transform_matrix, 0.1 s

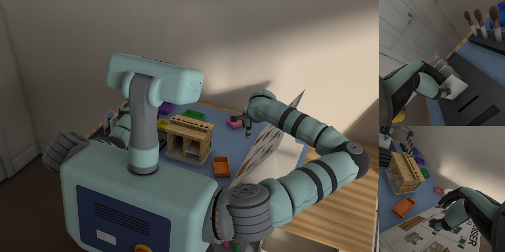R 541 -92 1041, 8 4 -100, 90 42 9, 40, tips 13 13 105, 18 66 106, 3 66 105. L 598 417 877, 0 0 -100, 1 -100 0, 12, tips 12 -27 104, 18 -52 106, 3 -52 105. Base. Camera -504 -352 1799, 75 33 -58, 42 -91 2
right matrix: -0.427 0.901 0.079 0.541 0.904 0.425 0.042 -0.092 0.004 0.089 -0.996 1.041; gripper: 0.040; thumb: 0.013 0.013 0.105; index: 0.018 0.066 0.106; middle: 0.003 0.066 0.105
left matrix: 1.000 0.007 0.001 0.598 0.007 -1.000 0.000 0.417 0.001 0.000 -1.000 0.877; gripper: 0.012; thumb: 0.012 -0.027 0.104; index: 0.018 -0.052 0.106; middle: 0.003 -0.052 0.105
base: 0.000 0.000 0.000

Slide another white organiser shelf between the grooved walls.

right matrix: -0.427 0.901 0.078 0.541 0.904 0.425 0.041 -0.092 0.004 0.088 -0.996 1.041; gripper: 0.041; index: 0.018 0.066 0.105; middle: 0.004 0.067 0.105
left matrix: 1.000 0.006 0.002 0.598 0.006 -1.000 -0.001 0.417 0.002 0.001 -1.000 0.877; gripper: 0.006; thumb: 0.012 -0.032 0.104; index: 0.018 -0.046 0.106; middle: 0.003 -0.047 0.105
